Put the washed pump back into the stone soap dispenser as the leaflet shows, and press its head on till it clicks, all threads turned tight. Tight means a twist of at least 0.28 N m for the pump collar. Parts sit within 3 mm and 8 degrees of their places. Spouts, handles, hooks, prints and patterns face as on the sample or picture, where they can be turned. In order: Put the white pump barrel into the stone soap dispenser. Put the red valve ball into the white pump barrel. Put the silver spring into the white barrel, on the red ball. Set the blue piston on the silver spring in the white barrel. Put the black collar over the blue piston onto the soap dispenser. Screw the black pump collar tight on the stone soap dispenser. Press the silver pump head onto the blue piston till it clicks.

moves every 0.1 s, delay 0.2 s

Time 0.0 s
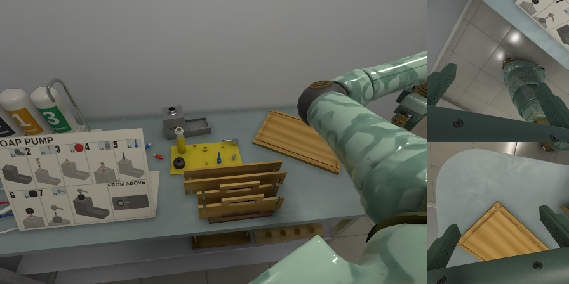C546 R619598351500600501413500451110e551562335 L358578278501600500587500549110e365538207

hold
B501499503
B505497511
R500500500 L500500500 B510495522
B515493533
B520491542
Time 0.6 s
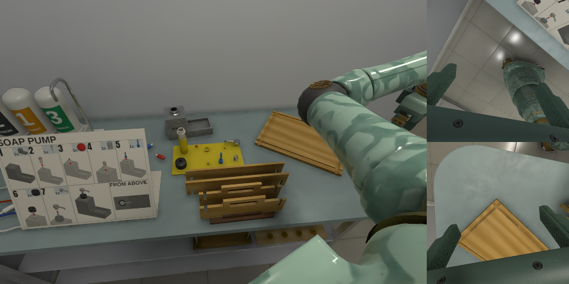C546 R619598351500600501413500452110e551562335 L358578278500600500587500549110e365538208

B524489550
B526488556
B528487560
B529487562
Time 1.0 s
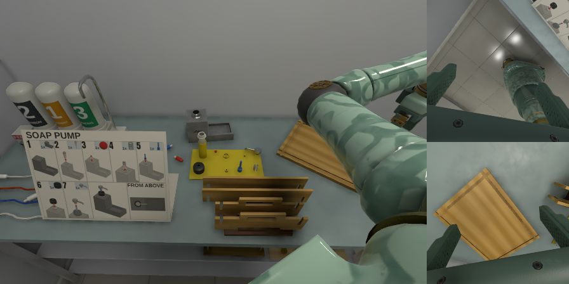C546 R619598351500600501413500451110e551562334 L358578278501600500587500549110e365538207

B529487562
B527488559
B526488555
B523490549
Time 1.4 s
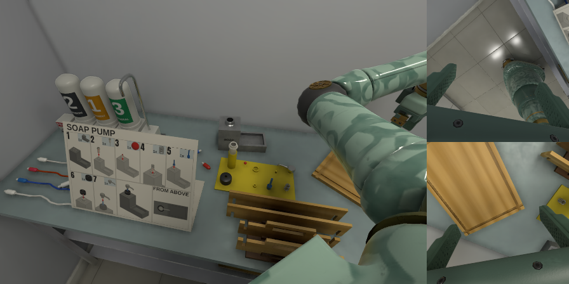C546 R619599351500600501413500451110e551562334 L358578278501600499587500549110e365538207

B518491540
B513493530
B509495519
B504498508
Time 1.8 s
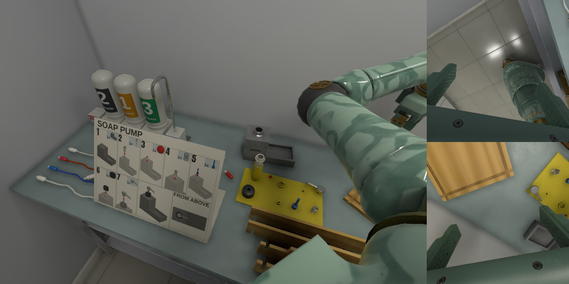C546 R619598351500600501413500452110e551562334 L358578278501600499587500549110e366538207

hold
hold
hold
hold
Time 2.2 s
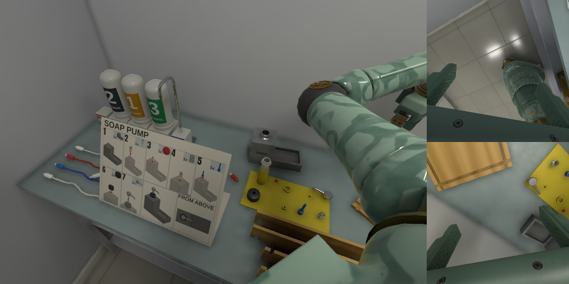C546 R619598351500600501413500452110e551563334 L358578278501600499587500549110e365538207

hold
Re498496501
Re495485504
Re493475506
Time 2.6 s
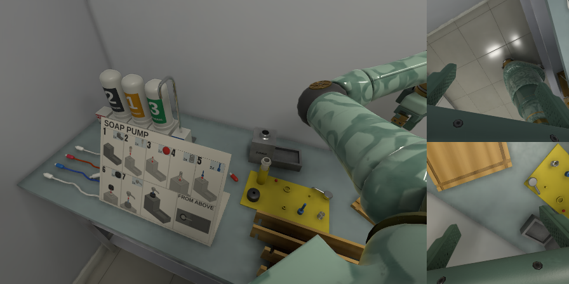C546 R619598351500600501413500452110e551562334 L358578278501600499587500549110e365538207

Re493471506
Re495472505
hold
hold
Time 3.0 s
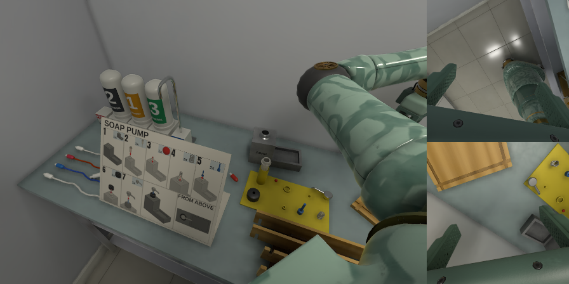C546 R619599351500600501412500452110e549551337 L358578278501600499587500549110e365538207

hold
R501498500499499493500
R501495499498497485460
R500493498495495472460e458541487
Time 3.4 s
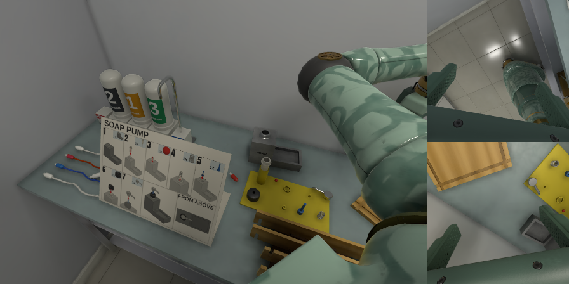C546 R619598351503600500413503451110e547551337 L358578278500600499587500549110e365538207

R499491498492495461460e450562474
R496490499489495454475
R493490499488496452500
R491490499486497452500
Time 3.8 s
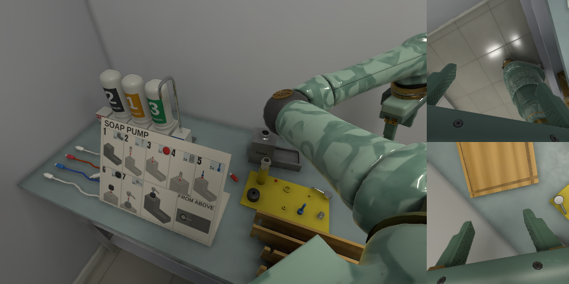C546 R619595350551586492427538444052e529574327 L358579278501600499587500549110e365538207

R488489499485498452500
R484488500484500452500
R481487501483502451500
R478487501482503451500
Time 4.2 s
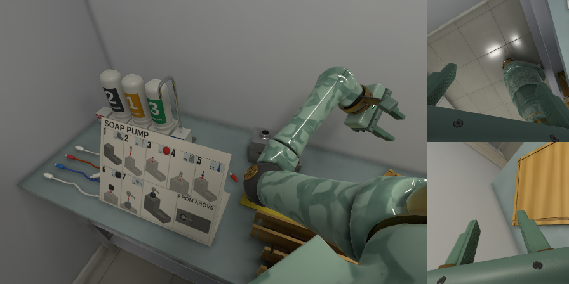C546 R613590350593532481464563431052e525600304 L358578278501600499587500549110e365538207

R475487501482505450500
R472487501482506450500
R470488503482507450500
R467491503481509450500
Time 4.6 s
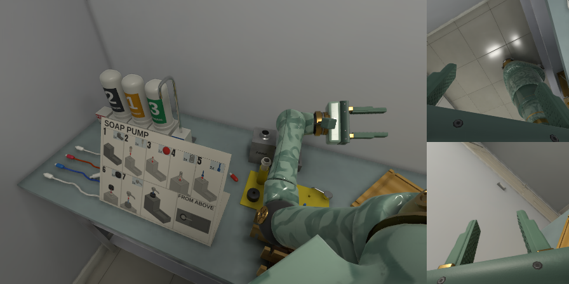C546 R603585350589461476502555416052e535610293 L358578278501600500587500549110e365538207

R465493504482510450500
R464496504482510450500
R463498505483510450500
R462501505483511449500
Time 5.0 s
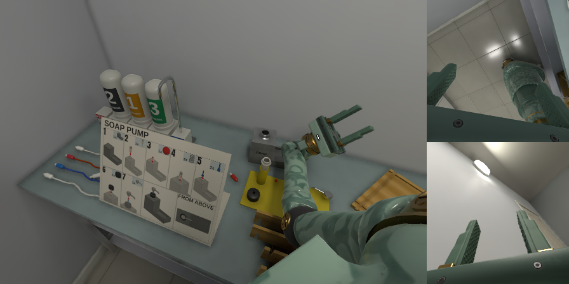C546 R589583352539409486518523404052e549611292 L358578278501600500587500549110e365538207

R461504506484511449500
R461508506484511448500
R463511506485511448500
R464514506485510448500e535500464
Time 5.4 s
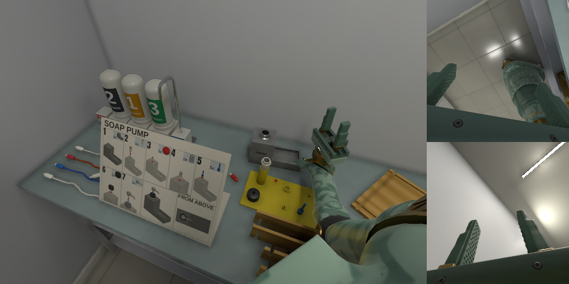C546 R574584354478403505510493401052e562612288 L358578278501600500587500549110e365538207

R466517506485509448500e531498463
R469519506485509448500e531494466
R472520505486508449500e534489470
R474522504485506448500e537484477
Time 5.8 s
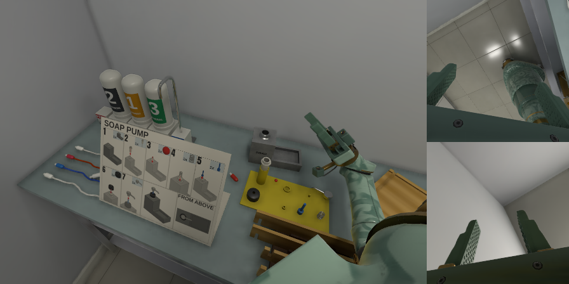C546 R559590356422445529483473405052e577612274 L358578278501600500587500549110e365538207

R477523503485505448500e541478488
R480523503485504449500e545470502
R483523502485502450500e547460519
R485522500485499451500e545450539
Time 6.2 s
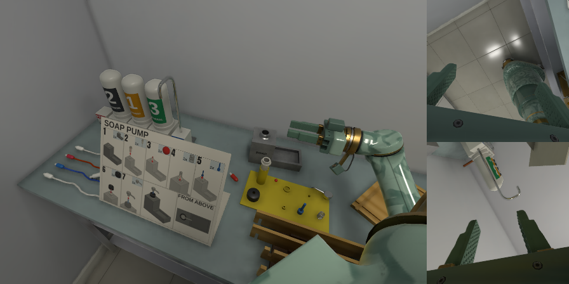C546 R547600358412526541454478414052e596603265 L358578278501600500587500549110e365538207

R487522499484498453500
R491519498485498460500
R495516498487497468500e509451557
R496514497488497472500e497459553
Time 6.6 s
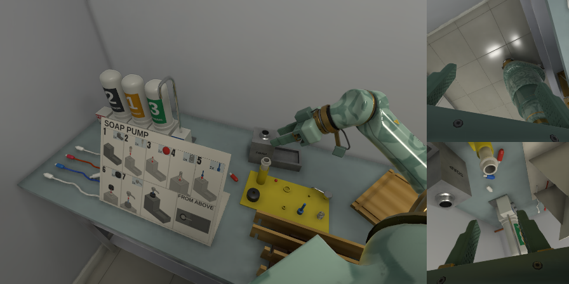C546 R542609357443577529446492416052e609587278 L358578278500600499587500549110e365538207

R498514497489496474500e487467550
R501514497488496475500e479481543
R502515497487495476500
R500514497490496481500
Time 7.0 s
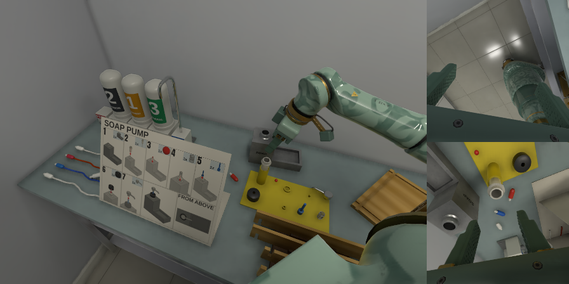C546 R541616356482598510449499414052e606568305 L358578278500600499587500549110e365538207

R498515498495497489500
R498512498498499496500
R499506498
R500501499
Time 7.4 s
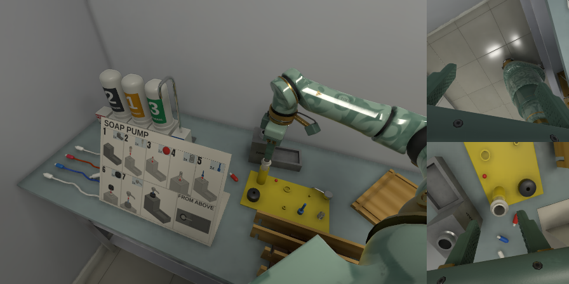C546 R541622356501600500452500412052e599570312 L358578278501600499587500549110e365538207

hold
hold
R499503500
R499508500
R498515500
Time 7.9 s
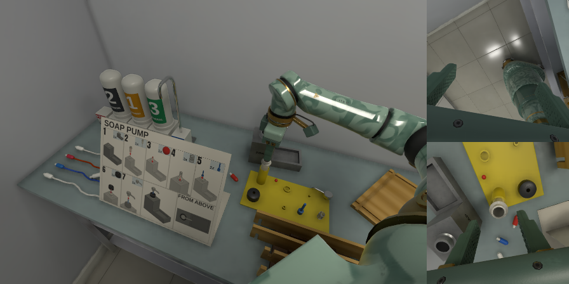C546 R541622356500600500452500412052e598570312 L358578278501600499587500549110e365538207

R498519500
R499520500
R499517500
R500512500
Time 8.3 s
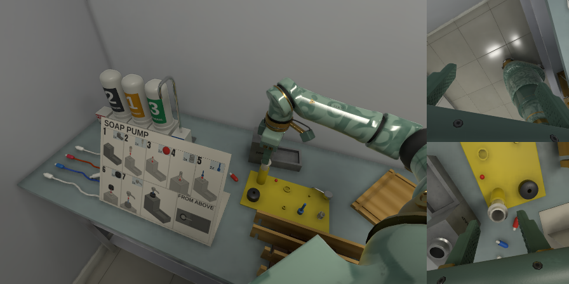C546 R540629356500600500452500412052e597574311 L358578278501600499587500549110e365538207

R500506500
R500502500
hold
R500500500500500500463
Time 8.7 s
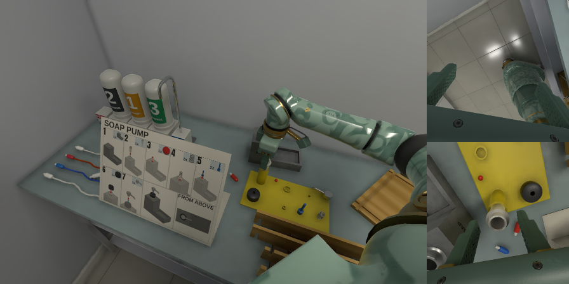C546 R540633356500600500452500412052e596576311 L358578278501600499587500549110e365538207

hold
hold
hold
hold
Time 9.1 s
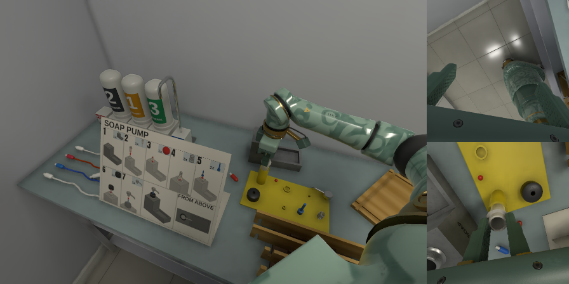C546 R540634356500600500452500412023e596576311 L358578278501600499587500549110e365538207

hold
R500493499500500500504
R500485499
R500473500
R500464500
R501458500
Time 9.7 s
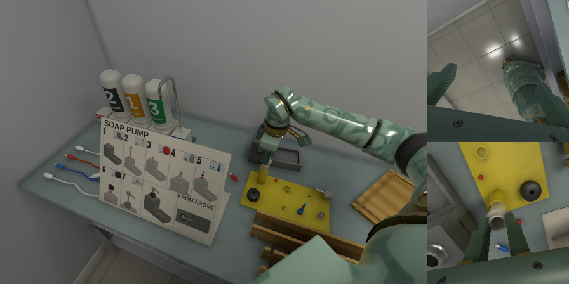C546 R539631356500600500452500412023e597574311 L358578278501600499587500549110e365538207

R501458501500499500500
R501460510500496500500
R503463521500492500500
R505467534500489500500e489479517
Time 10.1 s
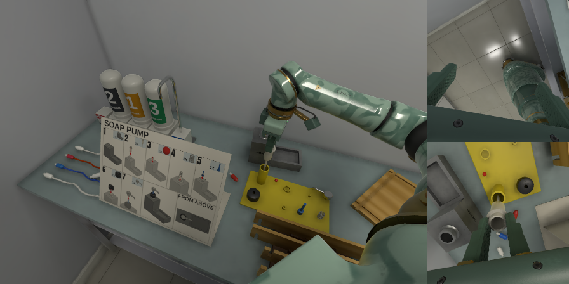C546 R540613357500600500453500411023e598565315 L358578278501600499587500549110e365538207

R506471542500488500500e485477519
R506476546500487500500e481478520
R507480547501487500500e479480519
R506486541501488500500e479483517
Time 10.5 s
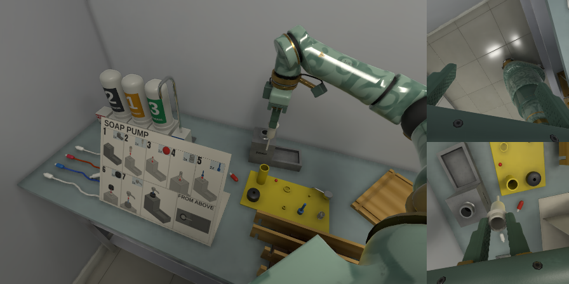C546 R541601369500600499466499406023e594559321 L358578278500600499587500549110e365538207

R505493532501489499500e482489512
R503502519501493499500e488499506
R501507508e494505502
R501507501e499504500
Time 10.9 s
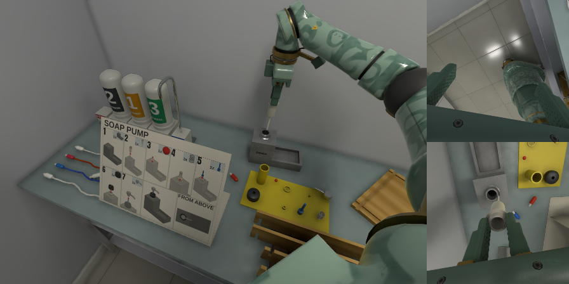C546 R544595385500600499482499402023e586551328 L358578278500600499587500549110e365538207

hold
hold
hold
R499505500
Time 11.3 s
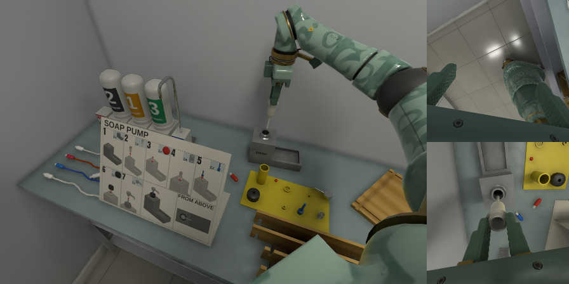C546 R544597388501600500485500401023e584552328 L358578278501600499587500549110e365538207

R499512500500499500500
R499521500
R500528500
R501533499
R501533499
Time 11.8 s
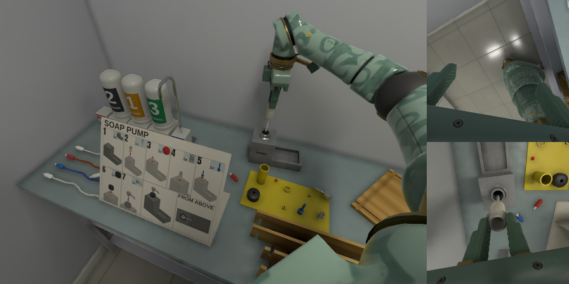C546 R544603388501600500486500401023e584556328 L358578278501600500587500549110e365538207

R500526499
R500517499
R500508500
hold
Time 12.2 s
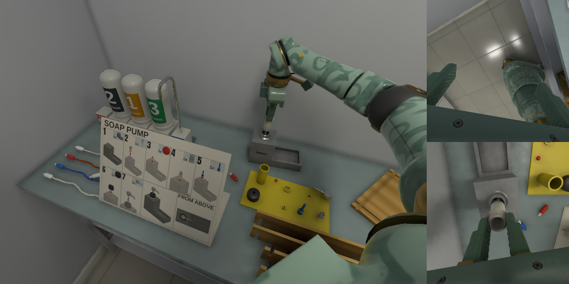C546 R544615388501600500485500401023e583561327 L358578278501600499587500549110e365538207

hold
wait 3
R500498499
hold
hold
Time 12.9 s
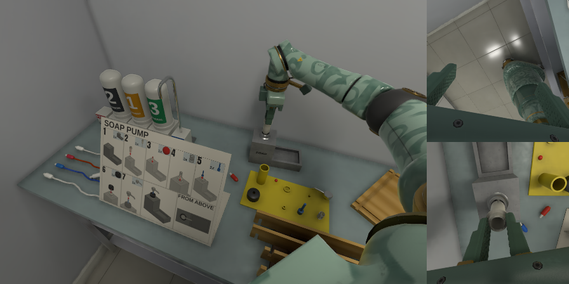C546 R544617388501600500486500401023e583562327 L358578278501600499587500549110e365538207

hold
R501501500
R501503500
R500504500
R500505500
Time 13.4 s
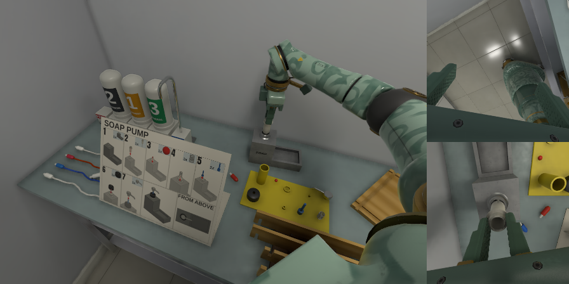C546 R544617388501600500486500401023e583562327 L358578278501600499587500549110e365538207

R500507500
R500507499
R500504499
hold
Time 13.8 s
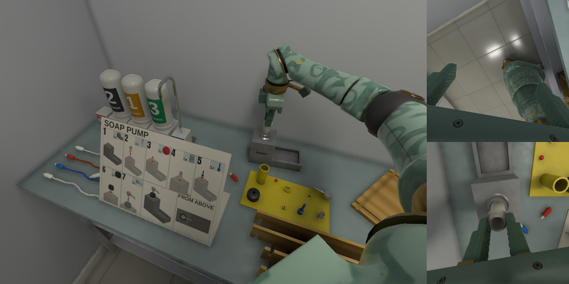C546 R544619388501600500486500401023e583563327 L358578278501600499587500549110e365538207

R501500500
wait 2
R500502499
R500506499
R500512500
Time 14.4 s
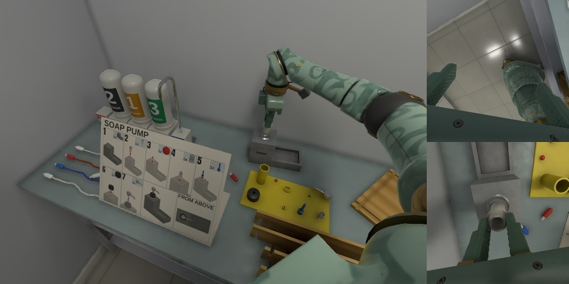C546 R544620388501600500485500401023e582563326 L358578278501600499587500549110e365538207

R500516500
R500516500
R500514499
R500509499
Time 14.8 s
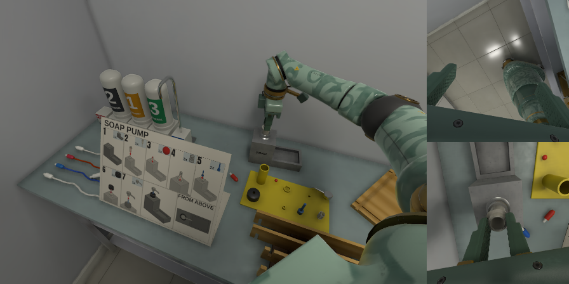C546 R544625388501600500485500401023e582565326 L358578278501600499587500549110e365538207

R500505499
R500502500
hold
hold
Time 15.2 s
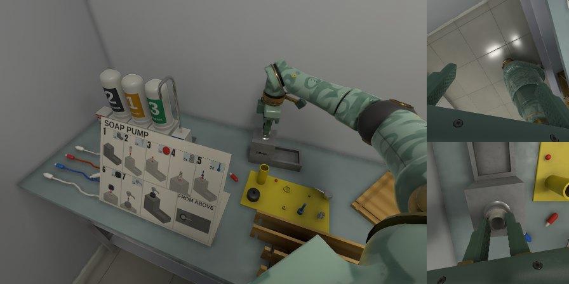C546 R544629388501600500485500401023e581567326 L358578278501600499587500549110e365538207

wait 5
R500501499500500500510
R500501499500500500508
hold
R500499500
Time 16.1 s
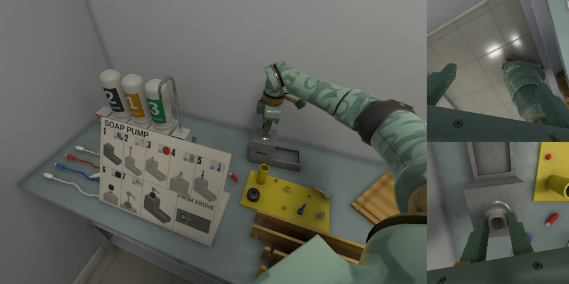C546 R544630387501600500485500401030e581567326 L358578278501600499587500549110e365538207

R500495500
R501489500
R502482496500499500496
R503478490500496500500
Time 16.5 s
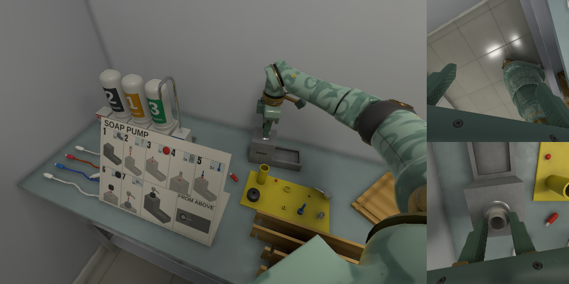C546 R544628388501600500485500401031e581567326 L358578278501600499587500549110e365538207

R506484480500492500500
R510499468500490500500
R512516460500489501500
R512528457499489501500
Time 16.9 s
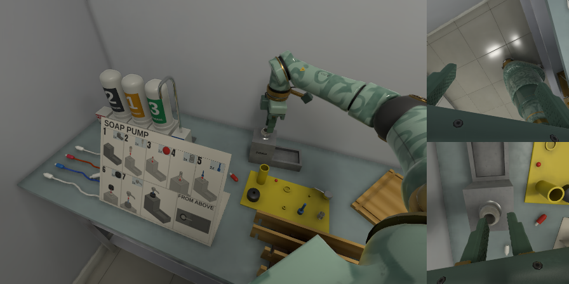C546 R545622382501600500493500400027e587564324 L358578278501600499587500549110e365538207

R512535459499489500500
R511539463499490500500
R509542468499490501500
R508543473499491501500
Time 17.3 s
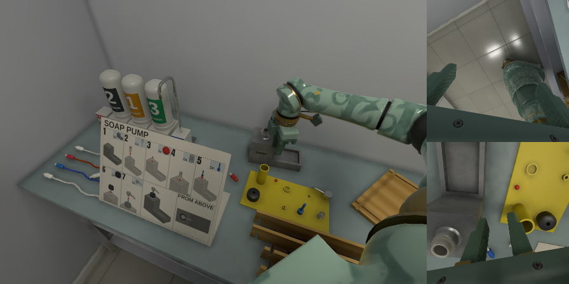C546 R551636363500600500510500401027e601564313 L358578278501600500587500549110e365538207

R506537481500494500500
R503526490500497500500
R501515497
hold
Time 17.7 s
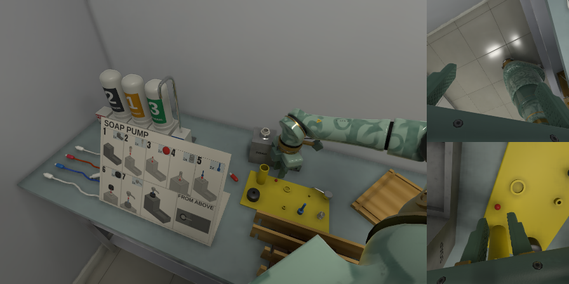C546 R553651355500600499520500402027e602568310 L358578278501600500587500549110e365538207

R500501500
hold
hold
R500505500
R500511501
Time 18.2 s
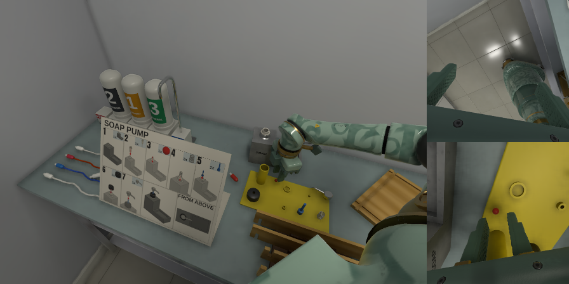C546 R553653355500600499520500402027e602569310 L358578278501600500587500549110e365538207

R500517501
R500519501
R501516501
R501509500
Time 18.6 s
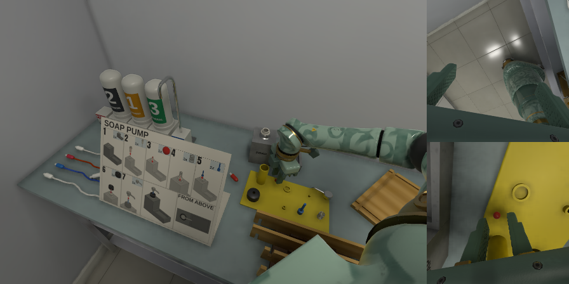C546 R553659356500600499520499402027e600573310 L358578278501600499587500549110e365538207

R500504500
hold
hold
R500499499500499500481
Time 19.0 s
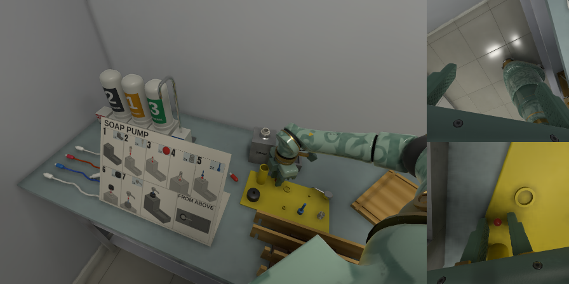C546 R553662356500600499520499402027e599574310 L358578278501600500587500549110e365538207

hold
R500499500500500500500
hold
hold
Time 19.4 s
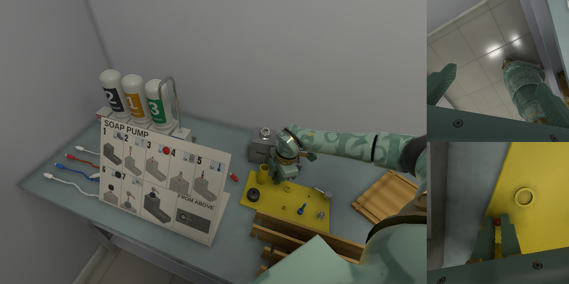C546 R553662356500600499520499402010e599574310 L358578278501600499587500549110e365538207

R500500499500500500497
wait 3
R500492500
R500483501
R499470505500498500500
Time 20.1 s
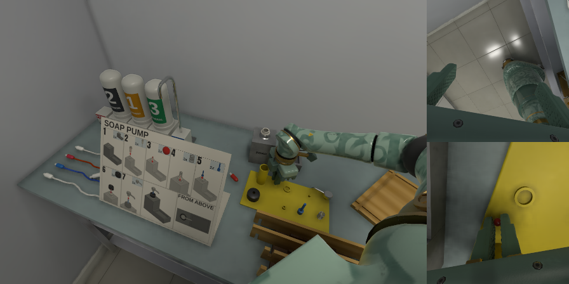C546 R553662355500600499520499402010e599574310 L358578278501600499587500549110e365538207

R498459509500495500500
R495452517500493500500
R493452524500492500500
R490454532500491500500
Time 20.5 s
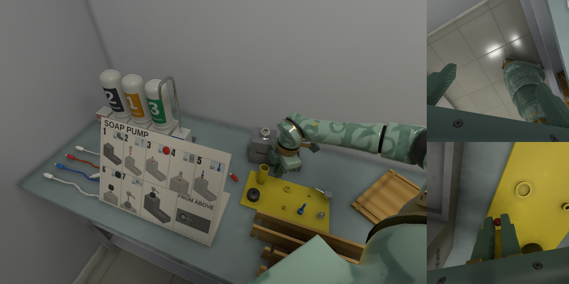C546 R553648358500600500525500403010e601567312 L358578278501600499587500549110e365538207

R489457536500490500500
R488463540500490500500
R487470542500489500500
R488483538500489500500
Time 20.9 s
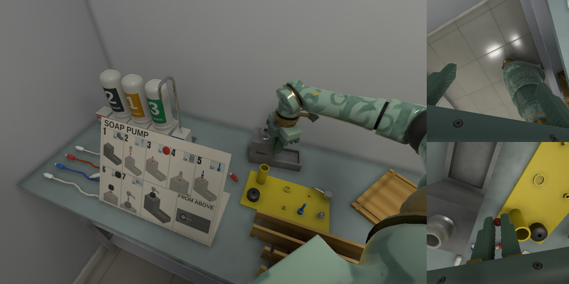C546 R549630372500600500537500407010e594563319 L358578278501600499587500549110e365538207

R491495532500489500500
R495507519501493499500
R498513508501497499500
R500511501501499500500
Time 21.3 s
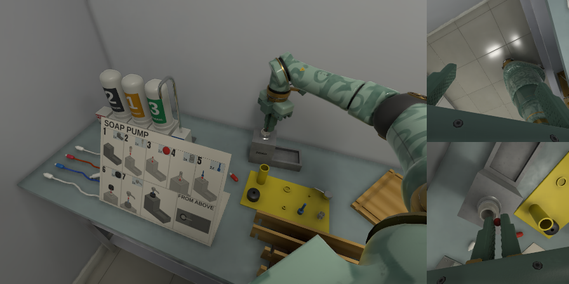C546 R544624387499600499551499414010e583563326 L358578278501600499587500549110e365538207

hold
hold
hold
R500499500500500500513
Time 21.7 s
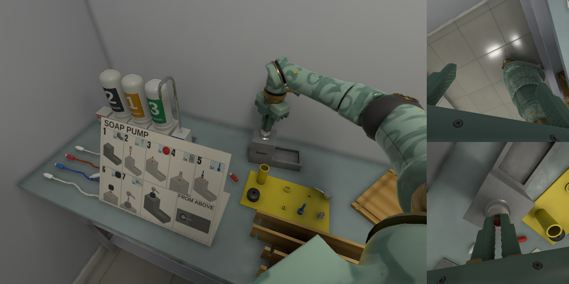C546 R544627388500600500552500415010e582564326 L358578278501600500587500549110e365538207

hold
hold
hold
R500497499
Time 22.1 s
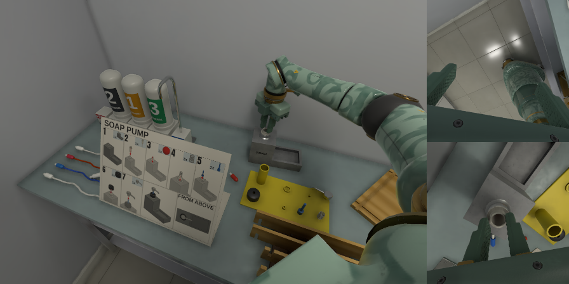C546 R544627388500600500552500415023e582564326 L358578278501600499587500549110e365538207

R501492499
R504489493500497500510
R510489483500492500500
R517493471500488500500
